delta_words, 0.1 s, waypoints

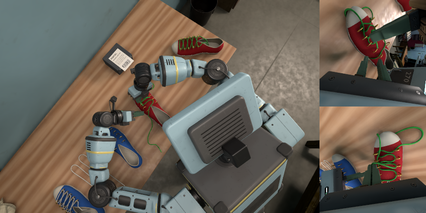R -96 1075 238, -16 92 -34, 74 35 58, 1. L -91 1083 170, 70 68 23, 71 -69 -13, 26. Base. Camera 1175, 1 98 19, 100 -1 0

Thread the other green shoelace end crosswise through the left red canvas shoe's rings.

R down 7 away 1 tipaway 0 close 1 L right 1 down 1 away 1 tipaway 0 open 1 B500500500
